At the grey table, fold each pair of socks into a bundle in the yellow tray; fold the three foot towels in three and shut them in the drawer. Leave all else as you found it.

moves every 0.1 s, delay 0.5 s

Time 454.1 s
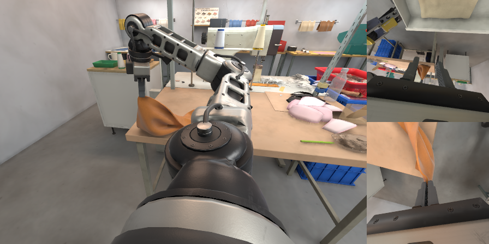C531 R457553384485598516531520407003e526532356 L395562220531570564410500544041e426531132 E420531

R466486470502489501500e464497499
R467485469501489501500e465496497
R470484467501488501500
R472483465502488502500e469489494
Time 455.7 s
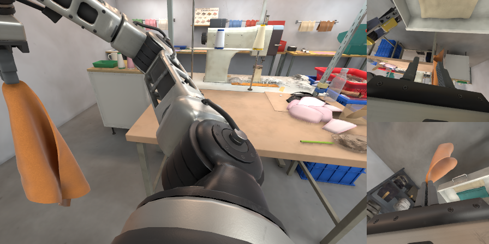C531 R410521328462592512578538450003e481511349 L395562220531570564410500544041e426531132 E420531

R494480457500490505500
R497482455499490504500
R498484454499490504500
R499485456499490504500
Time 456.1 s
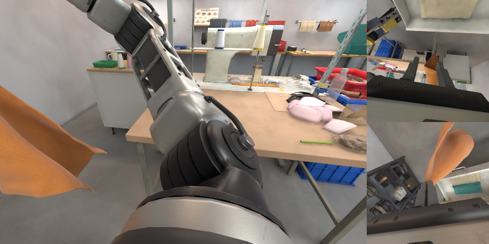C531 R406509314455589510581545462003e477502344 L395562220531570564410500544041e426531132 E420531

R500488464499492503500
R500491474499494503500
R499495487
hold
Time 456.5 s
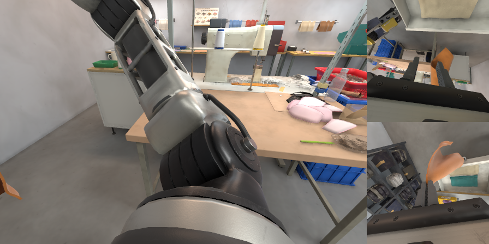C531 R403498293448585502583551476003e471493334 L395562220531570564410500544041e426531132 E420531

hold
hold
hold
hold
